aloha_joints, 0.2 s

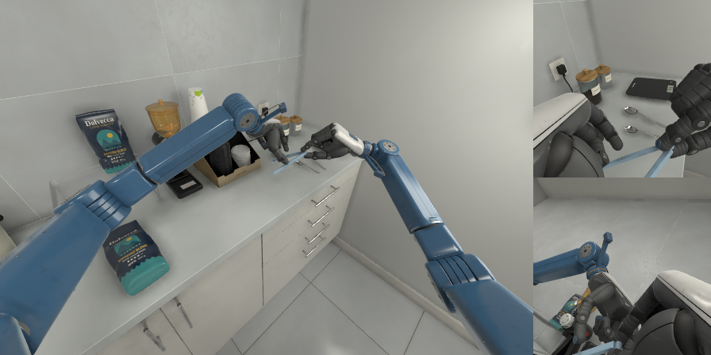R joints 48 25 -23 67 131 -73 -75, 842 -114 194, 8 89 -44, 4 44 90, 0, tips 21 51 176, 23 79 179, 9 64 89, -14 61 79, -31 60 72. L joints 69 26 -57 94 53 -70 64, 847 -36 175, -1 -47 -88, -100 6 -2, 41, tips 21 -23 171, 21 -110 172, 9 -62 105, -14 -58 93, -30 -56 85. Torso joints 370. Camera 147 3 588, 80 4 -60, 5 -100 0
[1.211, 0.455, -1.003, 1.645, 0.923, -1.228, 1.124, 0.30, 0.021, -0.023, 0.171, 0.021, -0.110, 0.172, 0.009, -0.062, 0.105, -0.014, -0.058, 0.093, -0.030, -0.056, 0.085, 0.841, 0.435, -0.396, 1.175, 2.286, -1.267, -1.310, 0.00, 0.021, 0.051, 0.176, 0.023, 0.079, 0.179, 0.009, 0.064, 0.089, -0.014, 0.061, 0.079, -0.031, 0.060, 0.072, 0.370]

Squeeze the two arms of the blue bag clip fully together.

[1.167, 0.472, -1.014, 1.697, 0.826, -1.157, 1.216, 0.30, 0.021, -0.023, 0.171, 0.021, -0.110, 0.172, 0.009, -0.062, 0.106, -0.014, -0.058, 0.093, -0.030, -0.056, 0.084, 0.841, 0.435, -0.395, 1.176, 2.286, -1.267, -1.310, 0.00, 0.023, 0.060, 0.174, 0.024, 0.070, 0.176, 0.009, 0.064, 0.089, -0.014, 0.061, 0.080, -0.030, 0.059, 0.072, 0.369]
